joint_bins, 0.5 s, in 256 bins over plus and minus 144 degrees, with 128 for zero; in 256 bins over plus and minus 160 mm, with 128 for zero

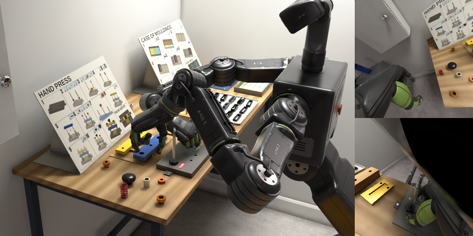R joints 86 -13 -104 48 119 -115 -110, 397 19 41, 1 -42 -91, -100 -3 1, 23, tips 15 20 124, 15 73 125, 6 43 74, -10 40 66, -21 39 60. L joints 123 98 -90 130 79 -94 49, 342 420 231, 0 -1 -100, -94 -34 0, 26, tips 15 -18 124, 15 -75 125, 6 -43 74, -10 -40 66, -22 -39 60. Torso joints 341. Base. Camera -176 1340 828, 39 -81 -43, -90 -44 2

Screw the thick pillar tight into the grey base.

128 128 127 129 128 128 126 62 128 128 128 128 128 128 128 128 128 128 128 128 128 128 128 128 128 128 128 128 128 128 69 128 128 128 128 128 128 128 128 128 128 128 128 128 128 128 128 128 128 128
